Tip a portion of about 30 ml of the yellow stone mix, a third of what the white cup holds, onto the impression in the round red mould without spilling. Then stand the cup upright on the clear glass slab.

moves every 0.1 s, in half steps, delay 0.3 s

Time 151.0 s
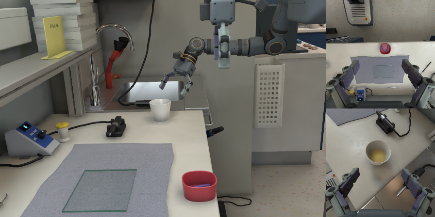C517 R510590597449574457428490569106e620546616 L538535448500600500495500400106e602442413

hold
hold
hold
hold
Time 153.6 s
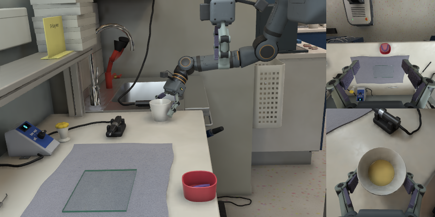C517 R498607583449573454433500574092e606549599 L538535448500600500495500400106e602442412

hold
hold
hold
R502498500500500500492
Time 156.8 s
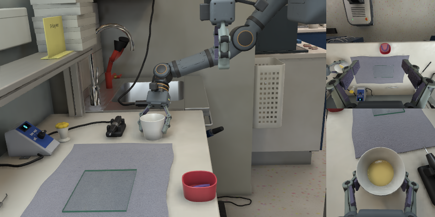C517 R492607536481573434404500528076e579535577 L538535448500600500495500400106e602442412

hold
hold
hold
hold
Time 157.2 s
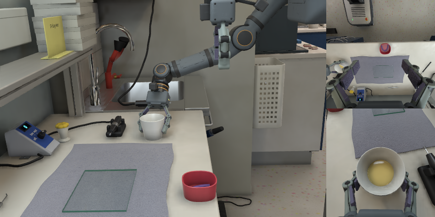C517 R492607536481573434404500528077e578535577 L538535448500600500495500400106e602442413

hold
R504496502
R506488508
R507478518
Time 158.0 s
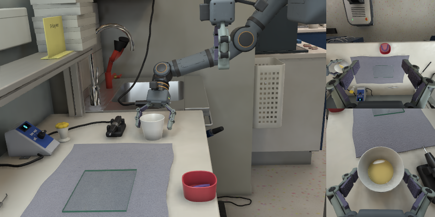C517 R492606537481573435404500528105e580536577 L538535448500600500495500400106e602442412

R533410601
R537414609
R540424617
R542434619
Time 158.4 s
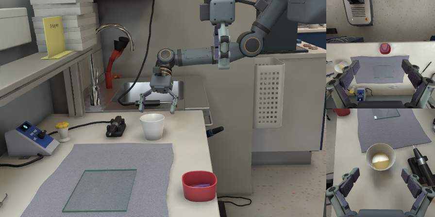C517 R495595547481573435404500528105e587542582 L538535448500600500495500400106e602442412

R541448611
R535458597
R526470573
R518480551
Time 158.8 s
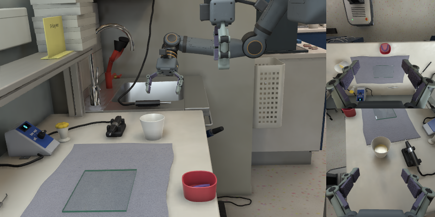C517 R502581568481573435404500528105e594544595 L538535448500600500495500400106e602442412

R511490528
hold
hold
hold
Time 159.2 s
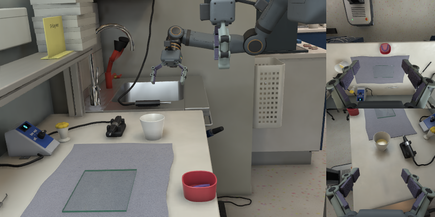C517 R506576580481573435404500528105e597543607 L538535448500600500495500400106e602442412

hold
L502498500
L498498498502496502500
L492496496504494504500
L486494494506490508500
L478494489508486510500
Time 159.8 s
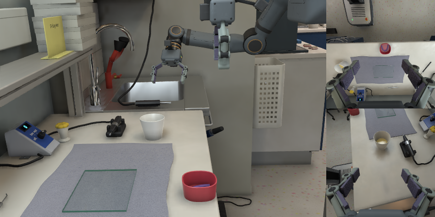C517 R506576581481573434404500528105e598543608 L538535448500600500495500400106e602442413

L472494487512480512500
L466494483514476512500
L463496481518472515500
L459498479520470515500
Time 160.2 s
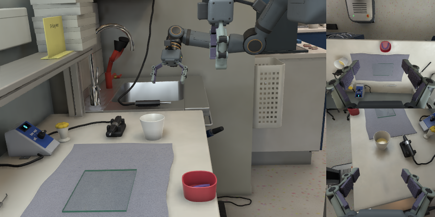C517 R506576581481573434404500528105e598543608 L536535447497600503499503400106e604446410

L455502479522466517500
L453506477524462515500
L453512481526458515500e515616480
L453518483530456513500e510630490
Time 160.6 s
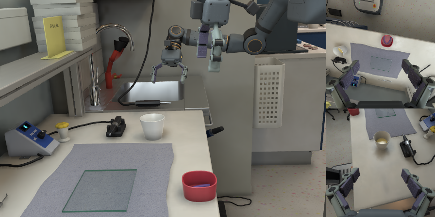C517 R506576581481573434404500528105e598543608 L529534445488599511514513402106e607458404

L452524491532454509500e504646502
L452532497534454507500
L452540509536454503500
L451548523540456499500
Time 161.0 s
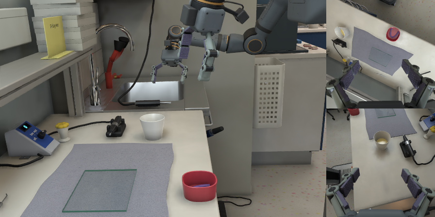C517 R506576581481573434404500528105e598543608 L520536441476595522535529411106e610477401

L451554539542456495500
L450558557542458491500
L452562575542460487500
L451566587543462481500
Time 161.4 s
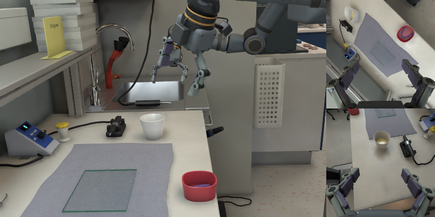C517 R506576581481573435404500528105e598543608 L511543441467588534555547431106e609501404

L453574595541460477500
L453586599539458471500
L459594607535456465500
L467598615533458461500
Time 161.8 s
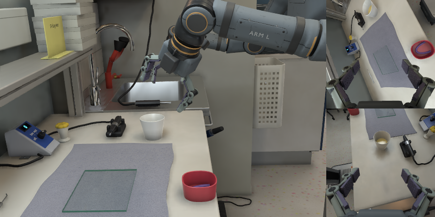C517 R506576581481573435404500528105e598543608 L502554451463580547572556460106e603524418

L476594627529462459500
L486584636527468459500
L496572642523474461500
L504560642519478463500
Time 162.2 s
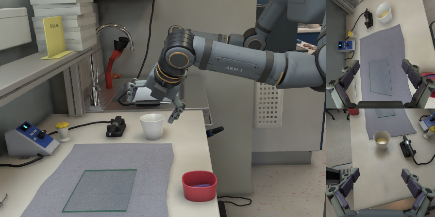C517 R506576581481573435404500528105e598543608 L495567466465576555587548488106e594538439

L508546636515484466500
L512536626513488470500
L515526610511492474500
L515518594509494478500
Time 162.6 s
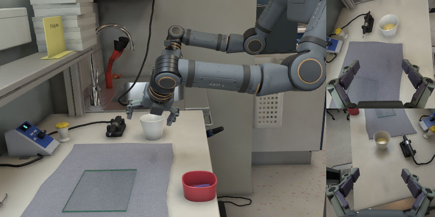C517 R506576581481573435404500528105e598543608 L492583492474574562596523513106e589544459

L516510575506496484500
L512506554504498488500
L509502532
hold
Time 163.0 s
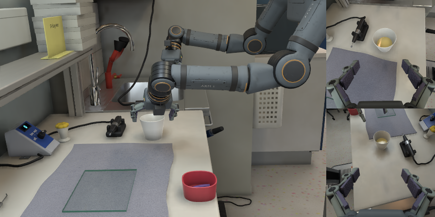C517 R506576581481573434404500528105e598543608 L494589512483573566598505520106e586544472

hold
hold
hold
hold
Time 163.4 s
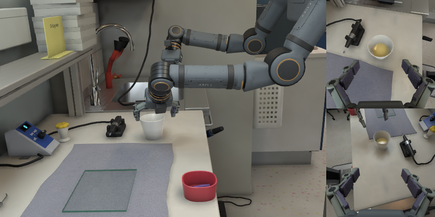C517 R506576582481573434404500528105e598543608 L495590520486573567598500521106e585544477

hold
L504496498
hold
L504496496
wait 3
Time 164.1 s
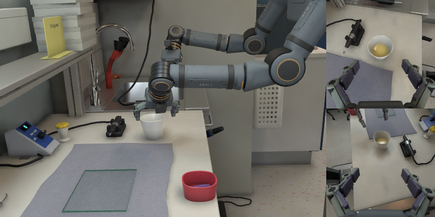C517 R506576581481573434404500528105e598543608 L495589520486573567598500521106e585544477

L502504504
L500510512
L497524524
L493536536
L491550548
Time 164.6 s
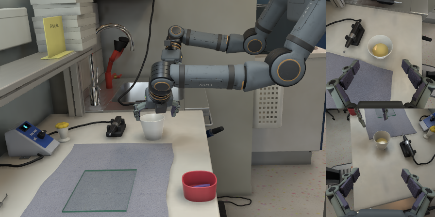C517 R506576581481573434404500528105e598543608 L496590520486573567598500521106e585544477

L488556556
L490558554
L492552550500498500486
L495538536
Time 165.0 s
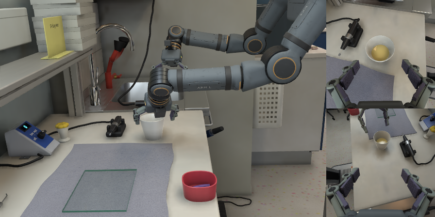C517 R506576581481573434404500528105e598543608 L494595525486573567598500520106e583543480

L497524524
L500510510
hold
L502498500500500502500
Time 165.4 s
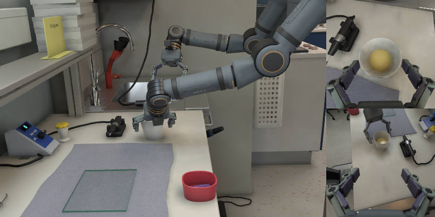C517 R506576582481573434404500528105e598543608 L492605534486573567598499521105e577538485

L504498498500500502479
hold
L504498498500500500500
hold
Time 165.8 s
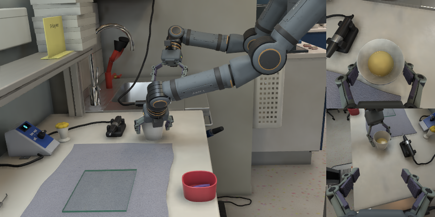C517 R506576581481573434404500528105e598543608 L492606535486573567598500521092e576537486

hold
L502498498500500500492
hold
hold
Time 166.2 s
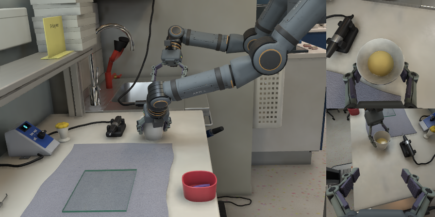C517 R506576582481573434404500528105e598543608 L492606535485573567598500521077e577537486

L502488498
L504476496
L506456488
L513440476500498500500
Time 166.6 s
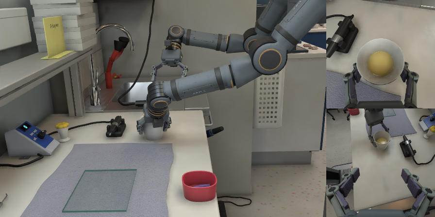C517 R506576582481573434404500528105e598543608 L492606535485573567598500521077e576537486

L524432449500494500500
L534436421500488500500
L543450393500484500500
L548464381498480500500
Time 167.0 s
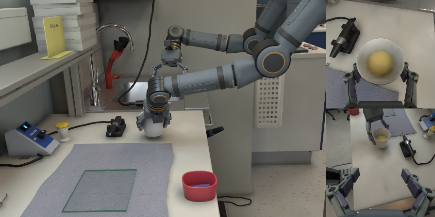C517 R506576582481573434404500528105e598543608 L492601534485573567598500522077e580540485

L550476373496480498500
L550484373492478498500
L550488371490478498500
L550492371488478498500
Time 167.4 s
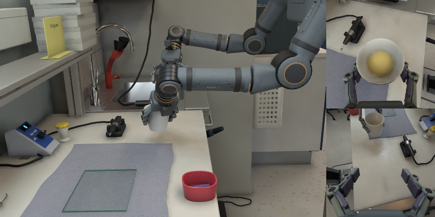C517 R507576582481573434404500528105e598543608 L498592519479574564595501530077e592547477

L550494371488478498500
L552496372486478498500
L552498372486476496500
L552498372484478496500
